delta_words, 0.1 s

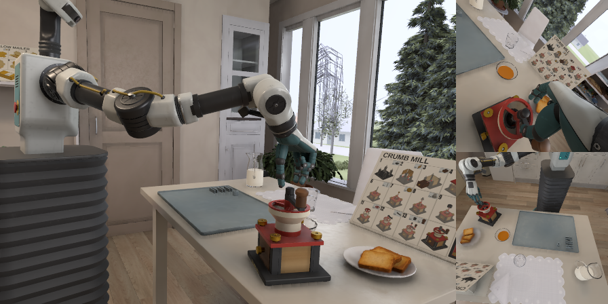R 161 163 779, 0 100 0, 74 0 68, 56, tips 15 11 124, 24 83 125, 6 82 125, -10 40 66, -21 39 59. Base. Camera 1143, 0 12 99, 100 -3 0

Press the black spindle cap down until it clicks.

R up 38 tipaway 0 open 14t500493500i500507500m500507500l501500499 B500500500
